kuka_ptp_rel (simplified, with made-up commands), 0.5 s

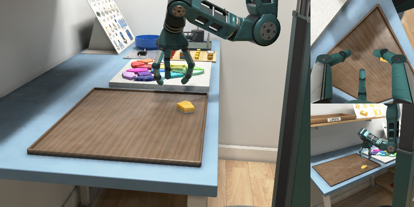R joints -19 -12 127 -43 -110 -104, 308 6 78, 2 2 -100, -27 96 1, 65, tips 0 -41 153, 35 20 152, -36 21 153. Torso joints 716. Base. Camera 262 1184 395, 8 -94 -32, -100 -8 0

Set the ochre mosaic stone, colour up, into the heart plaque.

PTP_REL {A1 -24.37, A2 -3.11, A3 -1.80, A4 -1.17, A5 -1.70, A6 8.17}
GRIP(65.3)
